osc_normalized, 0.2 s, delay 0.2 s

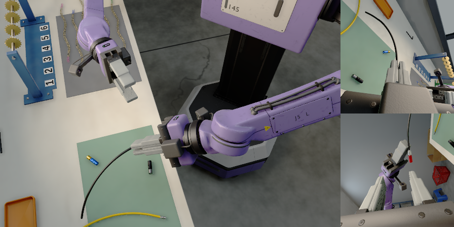R 544 -154 979, 50 86 0, 0 0 -100, 47. L 647 -64 949, 35 -81 -47, -39 -58 71, 4. Camera 884 144 1571, -47 -26 -84, -49 87 0

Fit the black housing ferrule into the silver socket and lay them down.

[-0.001, -0.006, 0.000, 0.003, -0.007, -0.005, -0.39, 0.026, -0.069, -0.062, 0.182, -0.129, -0.031, 1.00]
